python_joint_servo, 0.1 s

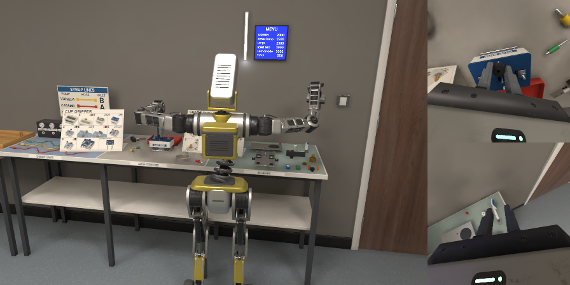R joints 78 62 -31 67 -127 87 8, 554 -587 1184, 65 -24 -72, -34 -94 0, 24. L joints 87 63 -83 72 -93 94 160, 490 455 975, 0 0 -100, 48 88 0, 25. Torso joints 416. Base. Camera -1668 -116 1591, 95 9 -29, 9 -100 1
right.servo_j([1.364, 1.090, -0.546, 1.164, -2.217, 1.510, 0.134])
right.gripper.move(0.024)
left.servo_j([1.518, 1.098, -1.442, 1.255, -1.623, 1.640, 2.793])
left.gripper.move(0.025)
torso.move(0.416)
base.move(0.000, 0.000, 0.000)

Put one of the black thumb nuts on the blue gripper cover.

left.servo_j([1.513, 1.098, -1.443, 1.255, -1.623, 1.633, 2.793])
left.gripper.move(0.000)
